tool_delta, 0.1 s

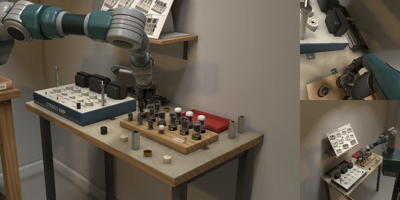R -29 493 1435, 1 100 -1, 11 1 99, 21, tips 15 29 124, 24 66 125, 6 65 125, -9 40 59, -20 37 55. Base. Camera 1361, 0 31 95, 100 -1 0

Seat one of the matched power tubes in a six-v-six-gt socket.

R500500488500500500485t502521493i498488496m500490497r500500500l501500500 B500500500
